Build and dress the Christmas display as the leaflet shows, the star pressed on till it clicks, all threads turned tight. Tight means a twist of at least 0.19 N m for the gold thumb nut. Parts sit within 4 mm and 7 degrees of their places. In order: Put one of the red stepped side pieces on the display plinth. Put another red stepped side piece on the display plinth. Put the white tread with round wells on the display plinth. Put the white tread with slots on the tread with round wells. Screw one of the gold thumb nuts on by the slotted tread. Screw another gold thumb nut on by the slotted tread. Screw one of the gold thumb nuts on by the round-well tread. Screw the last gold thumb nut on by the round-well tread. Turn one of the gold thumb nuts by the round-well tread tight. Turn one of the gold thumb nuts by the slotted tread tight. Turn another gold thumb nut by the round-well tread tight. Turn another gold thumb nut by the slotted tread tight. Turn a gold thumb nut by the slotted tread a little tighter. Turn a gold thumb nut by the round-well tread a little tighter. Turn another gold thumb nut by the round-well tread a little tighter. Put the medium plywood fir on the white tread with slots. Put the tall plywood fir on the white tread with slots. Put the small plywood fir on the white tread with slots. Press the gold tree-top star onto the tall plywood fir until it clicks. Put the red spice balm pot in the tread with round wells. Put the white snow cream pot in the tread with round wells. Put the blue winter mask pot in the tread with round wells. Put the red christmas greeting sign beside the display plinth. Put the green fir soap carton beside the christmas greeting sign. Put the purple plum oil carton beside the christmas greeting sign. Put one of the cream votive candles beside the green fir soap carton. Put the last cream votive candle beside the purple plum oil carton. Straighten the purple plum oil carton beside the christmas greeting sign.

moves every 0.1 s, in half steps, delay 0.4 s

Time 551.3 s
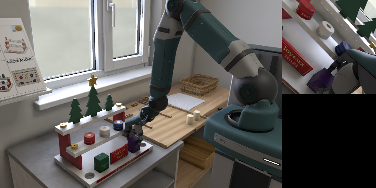C521 R496639489503600500424502565028t515517624i515577625m506544572e531499462

R420494410506460497500
R410500409504458496500
R409502405506460497500
R409502402504460499500
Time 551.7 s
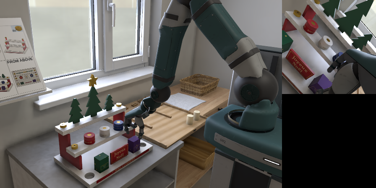C521 R495627479503600502418502557032t515515624i515579625m506543574e536489452

R407500403506462500500
R409500405506464500500
R412502402506464500500m500500501
R412502402506466500500
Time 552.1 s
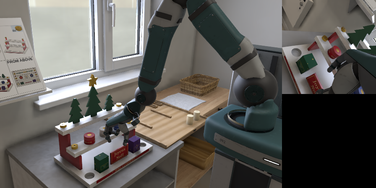C521 R477627461505600507405502530032t515514624i515579625m506543574e528489441

R430500423503474500500
R466500460
hold
hold
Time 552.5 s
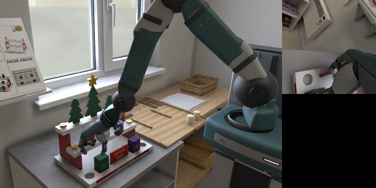C521 R456627439502599514400503499032t515514624i515579625m506543574e519494428

R499500496500500500500
hold
hold
B499500500
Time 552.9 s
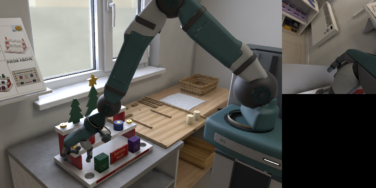C521 R449627432501599515400503491032t515514624i515579625m506543574e518495425

B494500500
B488500500
B481500500
B475500500
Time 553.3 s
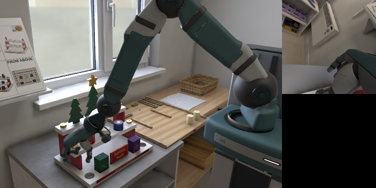C521 R449627432501599515400503491032t515514624i515579625m506543574e518495425

B469500500
B463500500
R501500501 B457500500
B452500500
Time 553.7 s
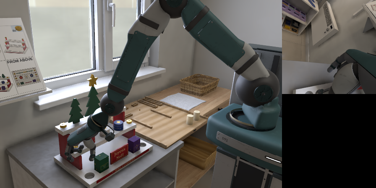C521 R452627435502599515400503491032t515514624i515579625m506543574e521496429

B448500500
B443500500
B439500500
B436500500
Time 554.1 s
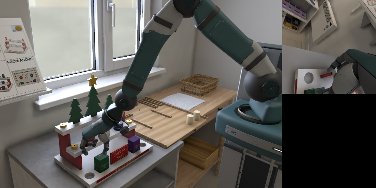C521 R463627447502599515400503491032t515514624i515579625m506543574e532496440

B434500500
B431500500
B429500500
B428500500
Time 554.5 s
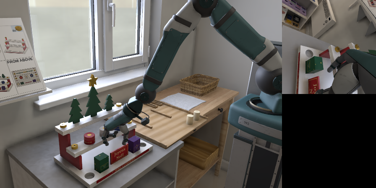C521 R481627464501599515400503491032t515514624i515579625m506543574e550496457

B428500501
B428500501
B428500500
B430500500
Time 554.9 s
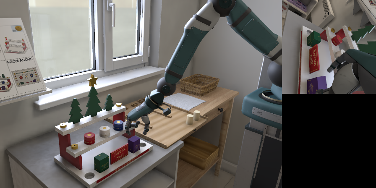C521 R505627488501599515400503491032t515514624i515579625m506543574e576496485

B432500500
B434500500
B437500500
B440500500
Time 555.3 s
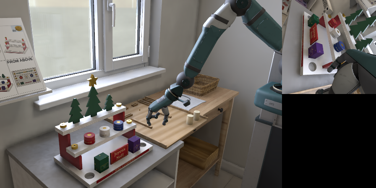C521 R524627508501599515400503491032t515514624i515579625m506543574e593496501

B444500500
B448500500
B454500500
B459500500
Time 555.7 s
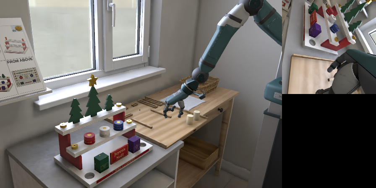C521 R545627529501599515400503491032t515514624i515579625m506543574e614496522

B464500500
B470500500
B476500500
B483500500
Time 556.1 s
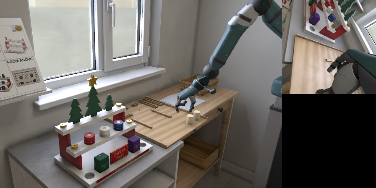C521 R561627545501599515400503491032t515514624i515579625m506543574e630496538

B489500501
hold
hold
hold
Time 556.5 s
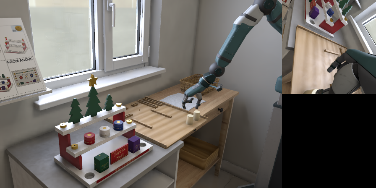C521 R571627555501599515400503491032t515514624i515579625m506543574e640496548

hold
hold
hold
hold
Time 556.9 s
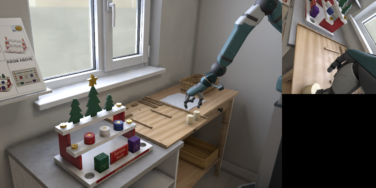C521 R573627557501599515400503491032t515514624i515579625m506543574e642496550

R501530524500506503500
R504554544500510503500
R502542534
R501514513501502501500
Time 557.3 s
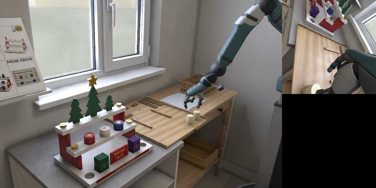C521 R573627557501599515400503491032t515514624i515579625m506543574e641496550

hold
hold
hold
hold
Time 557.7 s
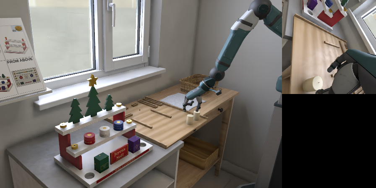C521 R573635563501599515400502496032t515514624i515579625m506543574e637501553

hold
hold
R497500500
hold
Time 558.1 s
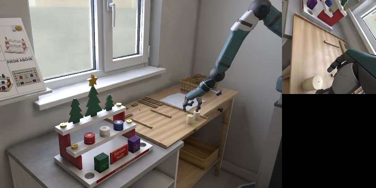C521 R573635563501599516400501496032t515514624i515579625m506543574e637501554

hold
hold
R503522500
R503546500
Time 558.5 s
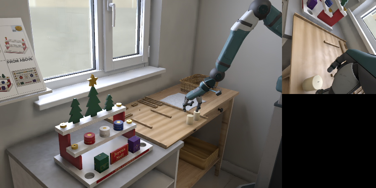C521 R573635563500599516400501496032t515514624i515579625m506543574e637501554

R500552500
R501544499
R501526499
hold
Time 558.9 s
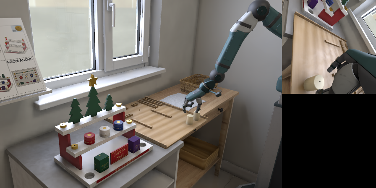C521 R573639563501599516400501496032t515514624i515579625m506543574e635505554

hold
Rt500505500i500496500
hold
Rt500505500i500496500
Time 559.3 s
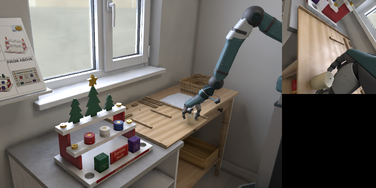C521 R573646563501599516400501496032t515514624i515579625m506543574e632510555

Rt500504500i500496500
Rt500504500i500496500
Rt500504500
Rt500504500i500496500
Rt500504500
Rt500499500i500500501
